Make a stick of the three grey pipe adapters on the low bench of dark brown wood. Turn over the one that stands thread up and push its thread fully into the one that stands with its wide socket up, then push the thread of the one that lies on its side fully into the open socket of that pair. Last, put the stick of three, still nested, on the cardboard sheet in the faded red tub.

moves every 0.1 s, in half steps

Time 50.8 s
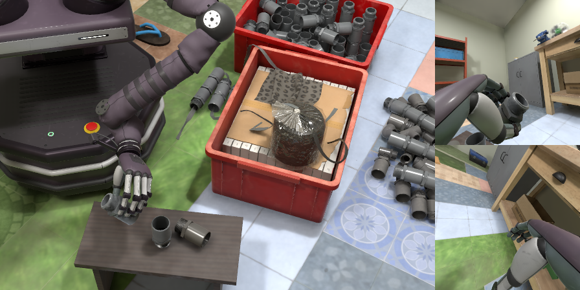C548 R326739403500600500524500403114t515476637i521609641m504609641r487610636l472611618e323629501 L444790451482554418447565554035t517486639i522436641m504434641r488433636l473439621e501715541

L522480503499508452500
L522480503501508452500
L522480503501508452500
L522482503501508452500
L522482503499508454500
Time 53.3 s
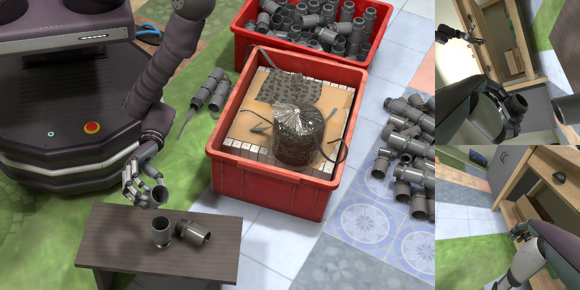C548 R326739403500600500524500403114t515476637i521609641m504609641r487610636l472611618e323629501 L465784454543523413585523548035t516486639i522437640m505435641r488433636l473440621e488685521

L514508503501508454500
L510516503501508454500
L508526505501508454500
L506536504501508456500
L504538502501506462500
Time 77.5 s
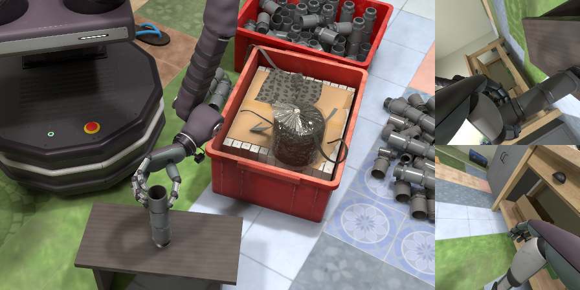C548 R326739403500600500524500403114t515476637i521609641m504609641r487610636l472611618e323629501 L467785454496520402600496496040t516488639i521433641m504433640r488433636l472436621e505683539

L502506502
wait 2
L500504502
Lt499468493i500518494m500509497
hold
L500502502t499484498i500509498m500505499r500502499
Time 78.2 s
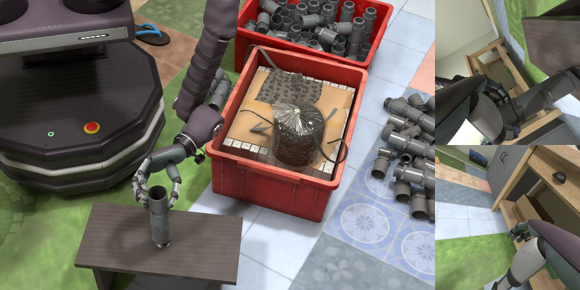C548 R326739403500600500524500403114t515476637i521609641m504609641r487610636l472611618e323629501 L467785454496520402600497495040t515488639i521433641m504433640r488433636l472436621e505684539

L500498502t501500500i499500500m501500500r500501500
L500496502t500502500i499498500m500498500r500498500l500498500
L500496502500500498500t500503500i500496500m500496500r500496500l500496500
L500500502t500508500i500489500m500489500r500488500l500484500
L500508502498496500500t500517500i500481500m500482500r500485500l501481501
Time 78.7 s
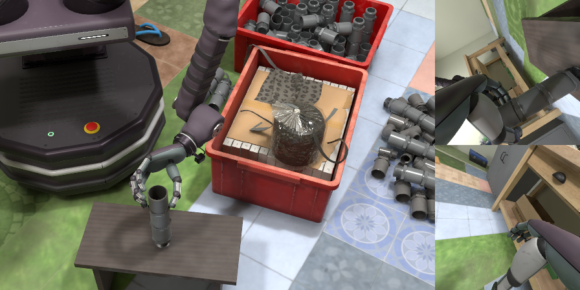C548 R326739403500600500524500403114t515476637i521609641m504609641r487610636l472611618e323629501 L467785454496520402600496496058t516496640i521423641m504424641r488424636l472425621e505683539

L498524502496492502500t500511500i500486500r500485500l501485500
L496542504494488502500t499504500l500488499
L496560504492484501500l499493499
L496574506490480501500
L496580506488478503500
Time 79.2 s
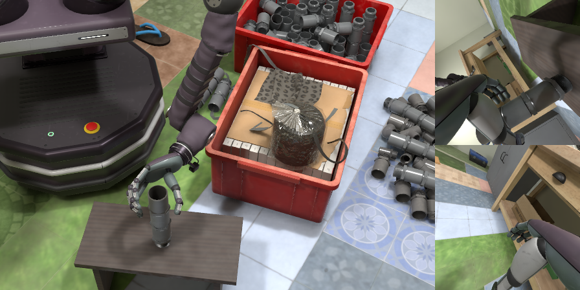C548 R326739403500600500524500403114t515476637i521609641m504609641r487610636l472611618e323629501 L467796455507515401600497506076t515504640i521413641m504413640r487412636l472409621e505695539

L494582504488478503500
L496578504490480503500
L496572502494484502500
L498560500496488502500
L498546498
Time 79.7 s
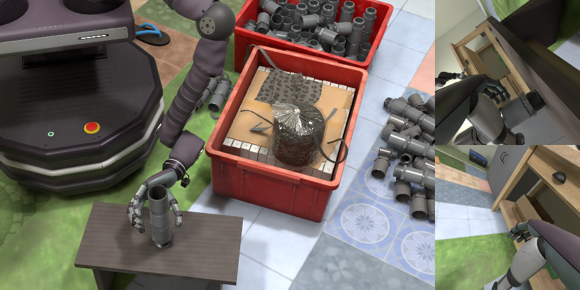C548 R326739403500600500524500403114t515476637i521609641m504609641r487610636l472611618e323629501 L467812455518509402598500519076t515504640i521413641m504413640r487412636l472409621e501715541

L500534498
L500522498
L500512498
hold
hold
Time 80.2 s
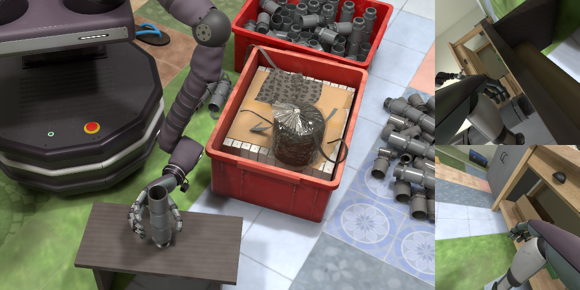C548 R326739403500600500524500403114t515476637i521609641m504609641r487610636l472611618e323629501 L467816454519509402598500519076t515504640i521413641m504413640r487412636l472409621e498720541

hold
Lt500495500i500504500m500505500r500505500l500505500
hold
Lt500495500i500505500m500505500r500505500l500505500
Lt500497500i500505500m500505500r500505500l500505500
Lt500497500i500505500m500505500r500505500l500505500
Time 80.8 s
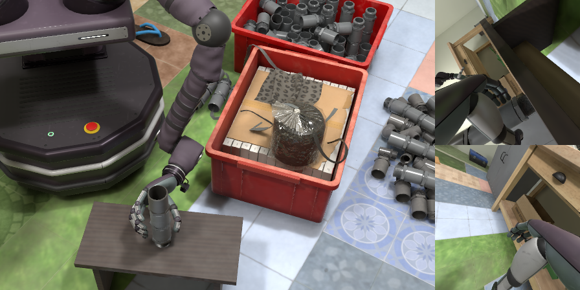C548 R326739403500600500524500403114t515476637i521609641m504609641r487610636l472611618e323629501 L467816454519509402598500519063t515497640i521420641m504420640r488420636l472417621e498720541

Lt500497500i500505500m500505500r500505500l500505500
Lt500497500i500506500m500505500r500505500l500505500
Lt500497500i500506500m500505500r500505500l500505500
Lt500497500i500506500m500505500r500505500l500505500
Lt500496500i500506500m500505500r500505500l500505500
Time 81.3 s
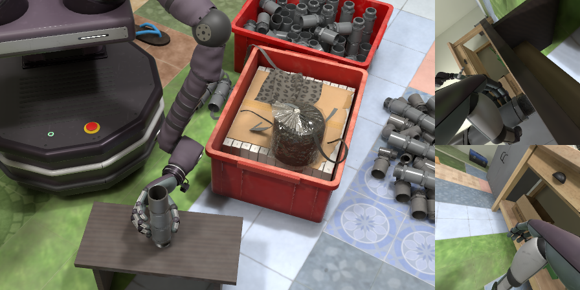C548 R326739403500600500524500403114t515476637i521609641m504609641r487610636l472611618e323629501 L467816454519509402598500519048t515492640i521429641m504429640r488428636l472426621e498720541

Lt500496500i500506500m500505500r500505500l500505500
Lt500496500i500506500m500505500r500505500l500505500
Lt500499500i500502499m500500499r500506500l500506500
Lt501487499i500507498m500502499r500503499
Lt501474496i500512496m500505498r500503499
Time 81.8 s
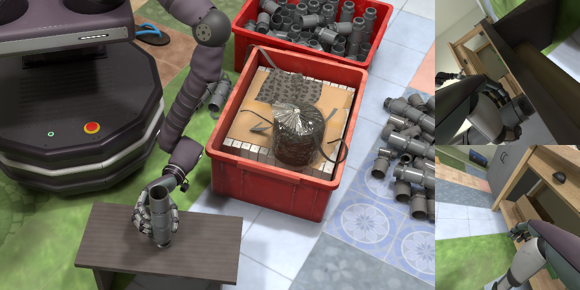C548 R326739403500600500524500403114t515476637i521609641m504609641r487610636l472611618e323629501 L467816454519509402598500519043t515491640i521433641m504432640r487433636l472434621e498720541

Lt502466493i499516495m500507498r500504499
Lt502468493m500507498
L500492502t502467492i499519494m500510497l500503500
L500482502r501505498
L503466508e519474509
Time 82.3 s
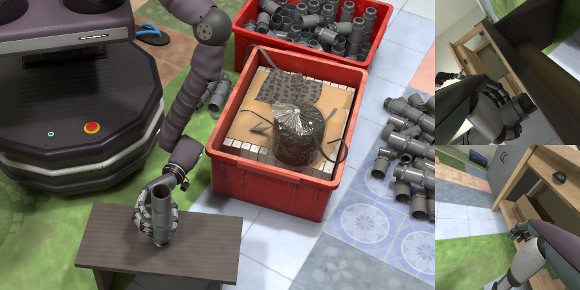C548 R326739403500600500524500403114t515476637i521609641m504609641r487610636l472611618e323629501 L467815455519509402598500519041t517489640i521433641m504433640r487433636l472436621e499719541

L509452519
L519442541500498500500t499467492l500502500
L528442564502496502500
L538452591506492504500
L545462607510488507500
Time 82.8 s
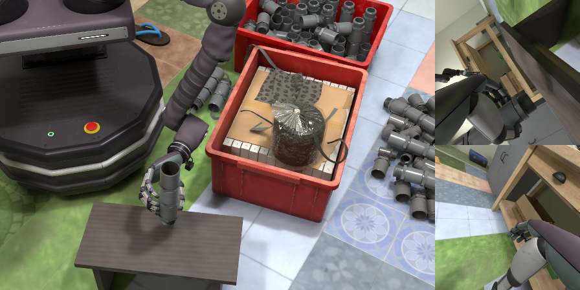C548 R326739403500600500524500403114t515476637i521609641m504609641r487610636l472611618e323629501 L472804467522512403597501523041t517489640i521433641m504433640r488434636l472437621e507708547

L550472620511482509500t498467492l501500500
L554478626513480511500
L553482628513480513500
L553484628515478513500
L553484628515478511500t497467492l499501499
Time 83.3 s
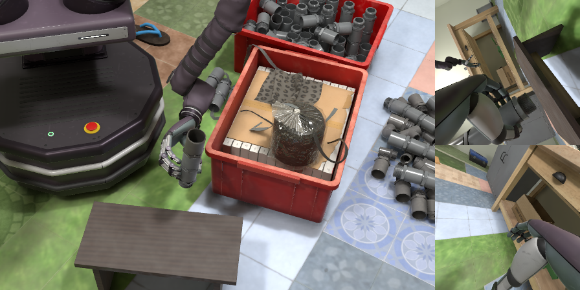C548 R326739403500600500524500403114t515476637i521609641m504609641r487610636l472611618e323629501 L484801494535524409593506537041t517489640i521433641m504433640r488433636l473436621e516698561

L554482626515478511500
L555482628515478511500
L554482626515478511500
L554484626515480511500
L554484626515480511500
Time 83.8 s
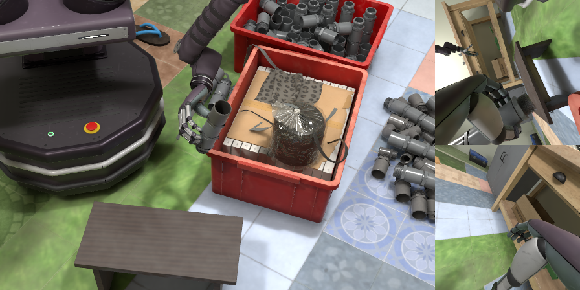C548 R326739403500600500524500403114t515476637i521609641m504609641r487610636l472611618e323629501 L496798522545538420585509552041t516489640i521433641m504433640r488433636l472436620e520688576

L555484628515478513500
L556484626515478513500
L560488624515476513500
L564494619517476515500
L570502613519474517500
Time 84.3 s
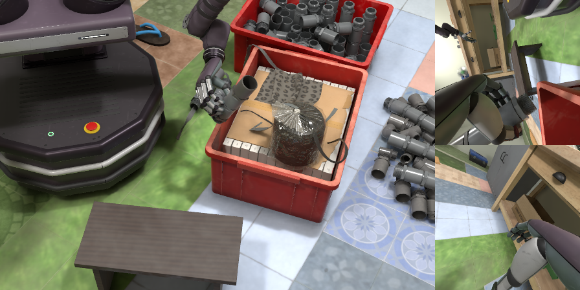C548 R326739403500600500524500403114t515476637i521609641m504609641r487610636l472611618e323629501 L508797547553551432575510565041t516489640i521433641m504433640r488433636l472436620e521679589

L577508607519472521500
L583512606518472523500t497467493m501510497l501501500
L583514604520470523500
L585514602520470523500
L585518600520470523500
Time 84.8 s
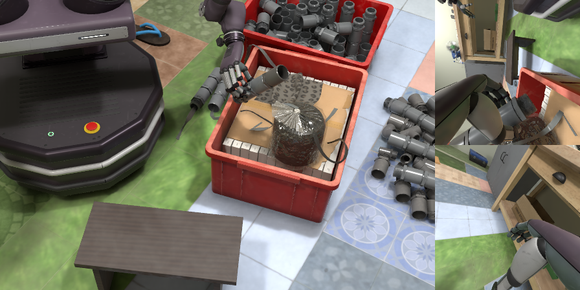C548 R326739403500600500524500403114t515476637i521609641m504609641r487610636l472611618e323629501 L527801572554571454556511582041t515489640i521433641m504433640r488433636l473436620e520673596

L580522596520470523500
L573530583520470523500
L556538562521472521500
L539544543519474519500
L521540521515480513500
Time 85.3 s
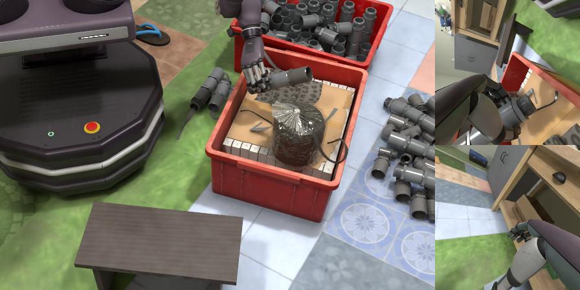C548 R326739403500600500524500403114t515476637i521609641m504609641r487610636l472611618e323629501 L539809588548584474538507592041t514489640i521434641m504433640r488433636l473436620e520675597

L507532509511486509500
L502518500
hold
L500500500502498500500
hold
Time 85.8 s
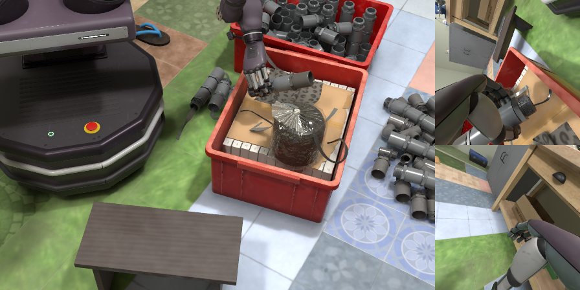C548 R326739403500600500524500403114t515476637i521609641m504609641r487610636l472611618e323629501 L540814589546587482532503595041t514489640i521434641m504433640r488433636l473436620e521677596

hold
L498498502500500498500t500466492i499518494l499501500
hold
hold
hold
L502502500500500502500
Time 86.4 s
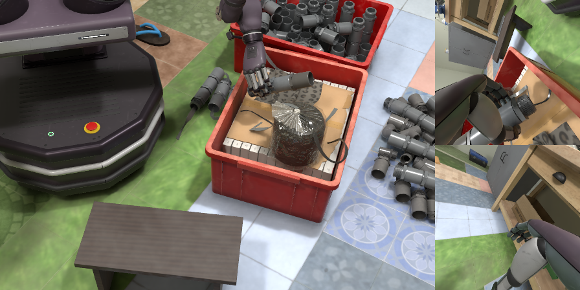C548 R326739403500600500524500403114t515476637i521609641m504609641r487610636l472611618e323629501 L540814589546587482532503595041t514489640i521434641m504433640r488433636l472436621e521677596

L504510500502500506500
L506522498505500514500
L506532496506500522500
L508540497508500527500
L508544495510502529500
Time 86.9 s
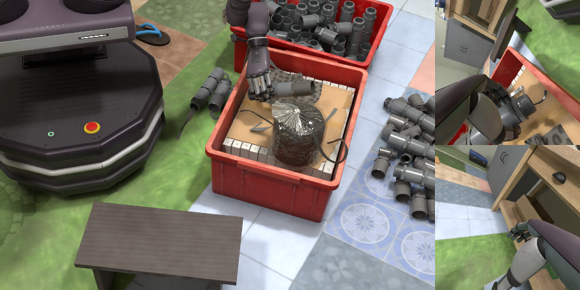C548 R326739403500600500524500403114t515476637i521609641m504609641r487610636l472611618e323629501 L541819589536592485531503595041t514489640i521434641m504433640r488433636l472436621e521681594

L508544497510502529500t501466492m500510496r500504499l501501500
L510542497510502527500
L510534497508500525500
L508526497508500523500
L506518498507500520500
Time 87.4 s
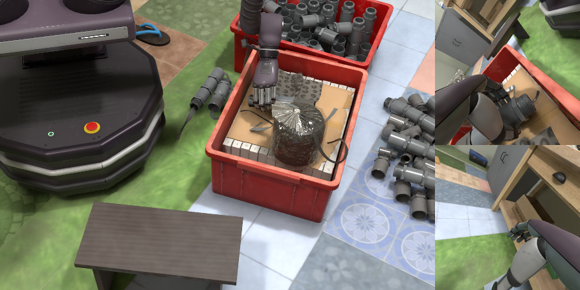C548 R326739403500600500524500403114t515476637i521609641m504609641r487610636l472611618e323629501 L542829588516598492532503595041t515489640i521433641m504433640r487433636l473437621e521690590

L506514498507500519500
L508512499507500517500
L510510497505500516500
L510510497505500516500
L510508497505500514500
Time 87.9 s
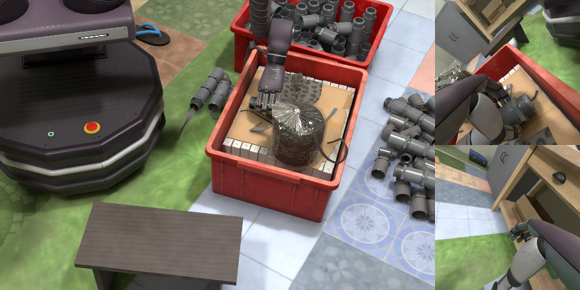C548 R326739403500600500524500403114t515476637i521609641m504609641r487610636l472611618e323629501 L543832588502600496531503595041t515489640i521433641m504433640r487433636l473437621e521696587

L506508496503500510500
L506504498502500506500
hold
L500500500500500502500
Lt502467493r501505499l499501500
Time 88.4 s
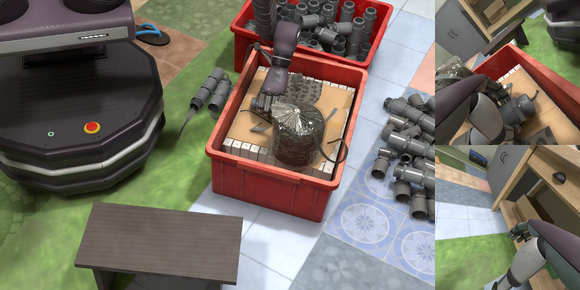C548 R326739403500600500524500403114t515476637i521609641m504609641r487610636l472611618e323629501 L544833588496600498531503595041t514489640i521434641m504433640r487433636l473437621e520699587

hold
hold
Lt501479497i499511497m500506498r500503499
Lt500496500i500502500m500501500r500501500l501500500
Lt500502500i500498500m500498500r500498500l500498500
Lt499503500i500496500m500496500r500496500l500495500
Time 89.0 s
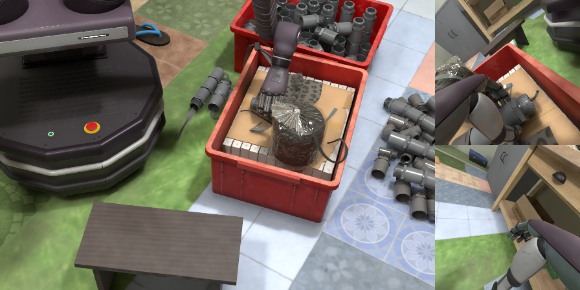C548 R326739403500600500524500403114t515476637i521609641m504609641r487610636l472611618e323629501 L544833588496600498531503595044t515492640i521432641m504432640r487432636l472437621e520699587

Lt500506500i500491500m500492500r500490500l500490500
Lt500511499i500485499m500486500r500487500l500480500
Lt500507499i500489499m500489500r500489499l500483500
Lt500501500i500495500
L500496500t500497500m500499500r500498500
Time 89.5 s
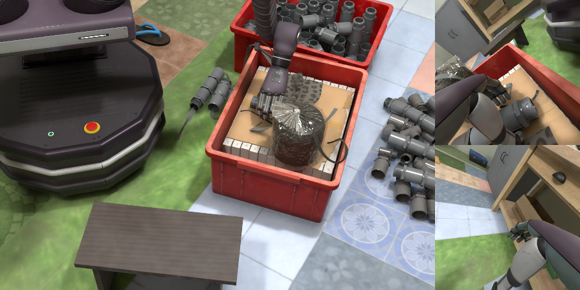C548 R326739403500600500524500403114t515476637i521609641m504609641r487610636l472611618e323629501 L544834588496600498531503595069t515501639i521417640m504417640r487417636l472415621e520699587

L500488500
L500474500t500499500
L500456502
L496436502
L492414503
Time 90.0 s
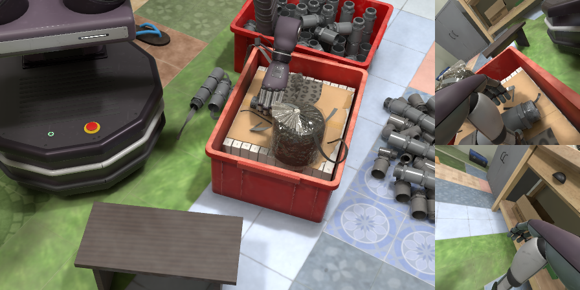C548 R326739403500600500524500403114t515476637i521609641m504609641r487610636l472611618e323629501 L544827588496600498531503595066t515499640i521417641m504417640r487417636l472414621e521693586

L486398505
L479384509e494386494
L473380508e488382497
L471384508
L473400508
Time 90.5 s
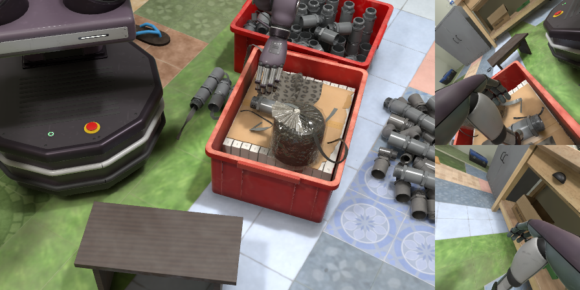C548 R326739403500600500524500403114t515476637i521609641m504609641r487610636l472611618e323629501 L539804589497600498531503595066t515498640i521417641m504417640r487417636l472414621e520669584

L480424505500500502500
L486450505
hold
hold
hold
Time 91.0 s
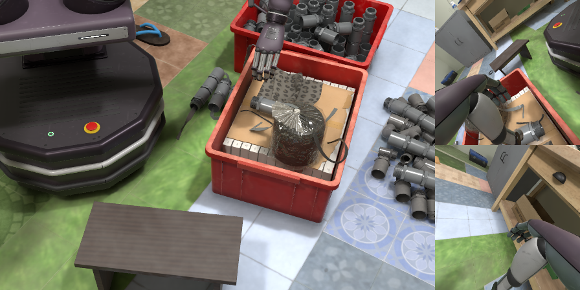C548 R326739403500600500524500403114t515476637i521609641m504609641r487610636l472611618e323629501 L537794590496600498531503595066t515498640i521417641m504417640r487417636l472414621e517659584

hold
hold
hold
hold
hold
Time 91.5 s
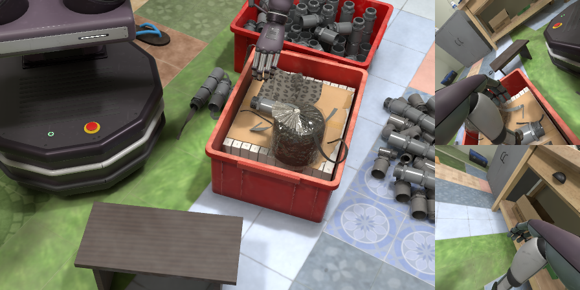C548 R326739403500600500524500403114t515476637i521609641m504609641r487610636l472611618e323629501 L537794590496600498531503595066t515498640i521417641m504417640r487417636l472414621e517660584

hold
hold
hold
hold
hold
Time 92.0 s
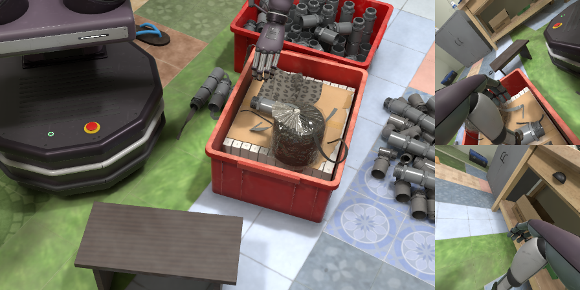C548 R326739403500600500524500403114t515476637i521609641m504609641r487610636l472611618e323629501 L537794590496600498531503595066t515498640i521417641m504417640r487417636l472414621e517660584

done
